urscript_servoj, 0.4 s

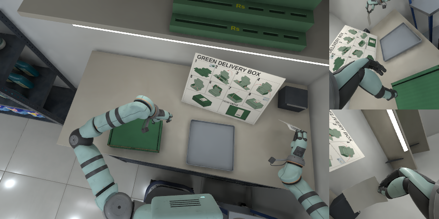R joints 47 120 -55 128 -11 -64 150, 548 -464 1038, 84 -26 -47, 48 -2 88, 0, tips 13 38 103, 17 46 104, 4 44 105. L joints 91 68 -47 108 133 -97 27, 494 145 1002, -8 14 -99, -40 90 16, 53, tips 13 -7 105, 18 -72 105, 4 -72 105. Torso joints 148. Base. Camera 248 85 1861, 34 6 -94, 19 -98 1
servoj([0.8197, 2.0973, -0.9532, 2.2262, -0.1889, -1.1234, 2.6260]) # right
rq_move(255) # right
set_thumb([0.013, 0.038, 0.103]) # right
set_index([0.017, 0.046, 0.104]) # right
set_middle([0.004, 0.044, 0.105]) # right
servoj([1.5850, 1.1923, -0.8258, 1.8903, 2.3157, -1.6973, 0.4722]) # left
rq_move(88) # left
set_thumb([0.013, -0.007, 0.105]) # left
set_index([0.018, -0.072, 0.105]) # left
set_middle([0.004, -0.072, 0.105]) # left
set_torso([0.148])
set_base([0.000, 0.000, 0.0000])

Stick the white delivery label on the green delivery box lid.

servoj([0.8201, 2.0970, -0.9542, 2.2259, -0.1916, -1.1211, 2.6282]) # right
rq_move(254) # right
set_thumb([0.015, 0.059, 0.092]) # right
set_index([0.016, 0.032, 0.098]) # right
set_middle([0.004, 0.036, 0.101]) # right
servoj([1.5848, 1.1930, -0.8252, 1.8916, 2.3151, -1.6968, 0.4726]) # left
rq_move(87) # left
set_thumb([0.013, -0.006, 0.105]) # left
set_middle([0.004, -0.071, 0.105]) # left
set_base([0.000, 0.000, -0.0001])
